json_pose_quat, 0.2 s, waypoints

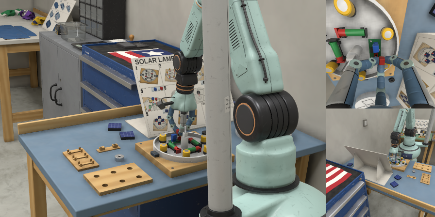R 393 -105 67, 10 -5 -99, 80 -59 11, 7, tips 0 -10 145, 12 10 146, -7 5 145. Base. Camera -664 841 655, 73 -60 -34, -62 -78 4
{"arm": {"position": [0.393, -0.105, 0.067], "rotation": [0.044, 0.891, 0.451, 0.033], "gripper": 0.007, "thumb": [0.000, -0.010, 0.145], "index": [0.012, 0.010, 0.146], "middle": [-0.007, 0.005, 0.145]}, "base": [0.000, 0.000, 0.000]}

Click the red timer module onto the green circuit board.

{"arm": {"position": [0.389, -0.105, 0.066], "rotation": [0.044, 0.887, 0.459, 0.038], "gripper": 0.000, "thumb": [0.000, -0.002, 0.140], "index": [-0.001, -0.001, 0.138], "middle": [0.006, -0.003, 0.137]}}
